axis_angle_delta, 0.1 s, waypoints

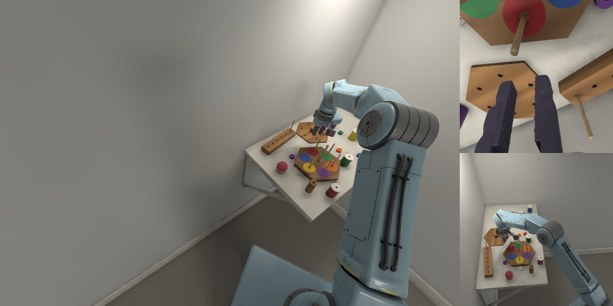R 696 125 119, 2 0 -100, -58 81 -1, 19. Base. Camera 10 218 655, 59 28 -76, 43 -90 0

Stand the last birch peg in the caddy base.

position: 4.1 7.0 2.4; rotation: -0.01 -0.06 1.00 28.0
base: 0.0 0.0 0.0
